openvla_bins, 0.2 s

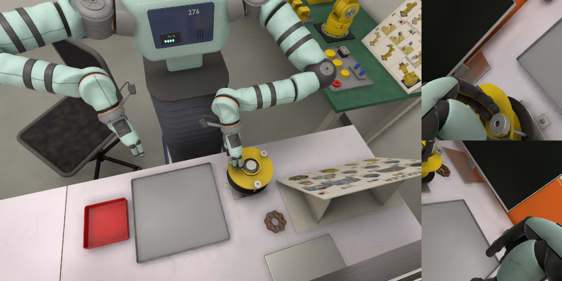R -211 24 664, -1 51 86, 55 72 -42, 20, tips 13 17 104, 13 62 106, 6 37 62. L 70 64 768, 0 50 86, -38 -80 47, 34, tips 13 -16 104, 18 -63 105, 4 -63 105. Base. Camera 832, 1 -50 -86

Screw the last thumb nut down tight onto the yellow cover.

128 128 128 128 128 128 65 128 128 128 128 128 128 128 128 128 127 128 128 128 128 128 107 128 128 128 128 128 128 128 128 128 128 128 128
